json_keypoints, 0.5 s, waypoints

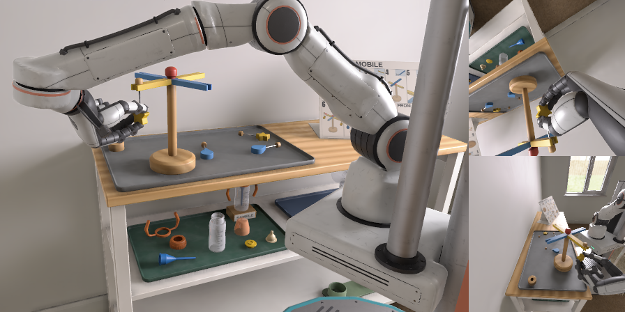R 561 322 173, 15 -99 -2, 60 11 -79, 22, tips 20 40 177, 34 83 179, 9 86 177, -15 61 79, -31 60 72. Camera -208 819 431, 62 -69 -36, -73 -68 4
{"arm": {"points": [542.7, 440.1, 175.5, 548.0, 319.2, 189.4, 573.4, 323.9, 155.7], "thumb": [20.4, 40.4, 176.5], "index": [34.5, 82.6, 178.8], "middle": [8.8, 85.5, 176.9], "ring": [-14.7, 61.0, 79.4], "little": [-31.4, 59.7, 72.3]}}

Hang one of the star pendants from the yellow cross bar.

{"arm": {"points": [542.6, 440.3, 174.9, 544.8, 318.8, 192.7, 576.3, 324.6, 151.0], "thumb": [20.5, 34.6, 176.7], "index": [34.4, 89.6, 178.8], "middle": [8.7, 92.3, 178.0], "ring": [-14.9, 60.7, 80.2], "little": [-31.0, 59.1, 73.3]}}
